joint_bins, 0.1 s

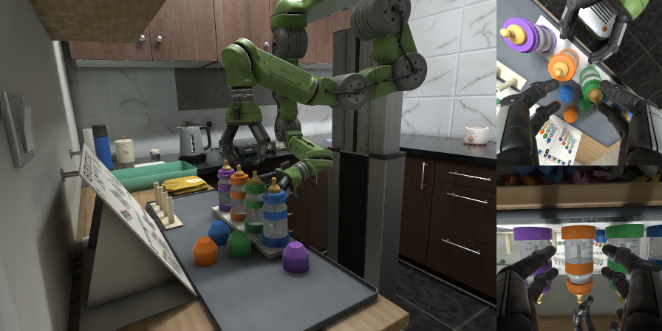R joints -74 -14 2 94 79 87 158, 392 47 77, 96 -1 -28, 1 100 0, 64, tips 19 -40 147, 18 40 147, -18 41 146, -18 -41 147. L joints -16 -26 89 52 64 -152 28, 450 90 203, 0 0 -100, -62 78 0, 55, tips 19 36 147, 18 -36 146, -18 -36 147, -18 36 147. Torso joints 832. Base. Camera 804 759 354, -46 -86 -22, -87 48 -5

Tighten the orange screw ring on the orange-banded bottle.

128 128 128 127 128 128 129 130 128 128 128 128 128 128 128 128 128 128 128 128 126 130 126 128 128 128 171 113 128 128 128 128 128 128 128 128 128 128 128 128 129 128 128 128
